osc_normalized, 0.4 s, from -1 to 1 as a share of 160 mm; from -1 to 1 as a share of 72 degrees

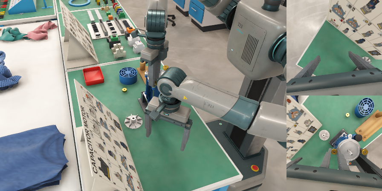R 587 47 1021, 0 0 -100, -79 -61 0, 24. L 631 292 949, 1 0 -100, 71 -71 1, 122. Base. Camera 878 769 1621, -24 -71 -66, -95 32 0

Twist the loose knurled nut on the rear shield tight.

[0.000, 0.006, 0.000, 0.000, 0.002, -0.318, 0.70, 0.000, 0.000, 0.000, 0.000, 0.000, 0.000, -0.90, 0.000, 0.000, 0.000]
